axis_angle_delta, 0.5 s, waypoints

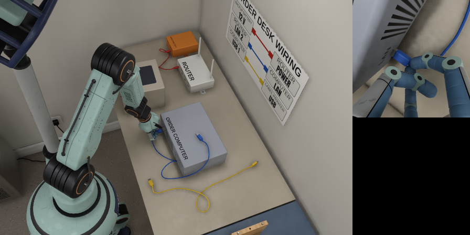R 336 250 28, 29 -2 -96, -95 -10 -28, 14, tips 0 28 102, 8 3 135, -8 3 135. Base. Camera 154 -513 1308, 19 52 -83, 94 -33 1

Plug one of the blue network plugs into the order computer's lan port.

position: 0.9 0.0 0.0; rotation: 0.50 0.80 -0.32 0.4; gripper: 0.0; thumb: 0.0 0.0 0.0; index: -1.0 -0.4 -0.7; middle: 1.0 -0.3 -0.7
base: 0.0 0.0 0.0
